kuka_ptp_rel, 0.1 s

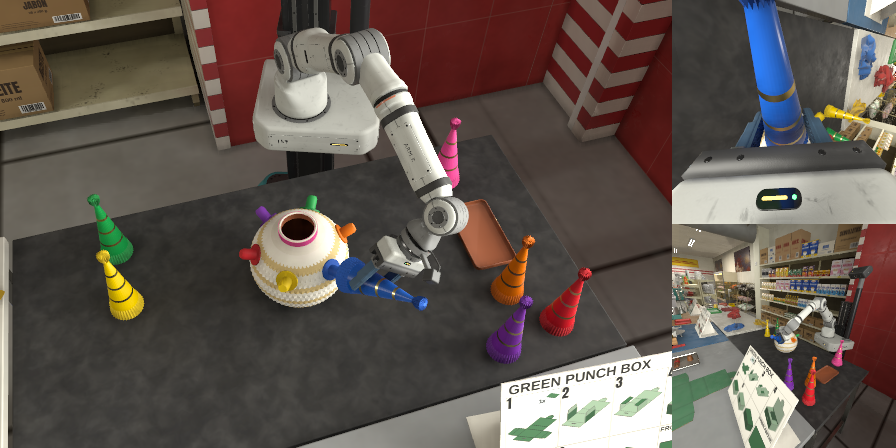R joints -30 50 64 -44 76 23, 715 201 194, 27 -62 -74, 26 -69 67, 55. Torso joints 458. Base. Camera 1399 169 1290, -61 -3 -79, -7 100 1

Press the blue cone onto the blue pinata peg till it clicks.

PTP_REL {A1 0.18, A2 -0.81, A3 2.30, A4 -0.77, A5 -1.16, A6 0.49}
GRIP(45.0)
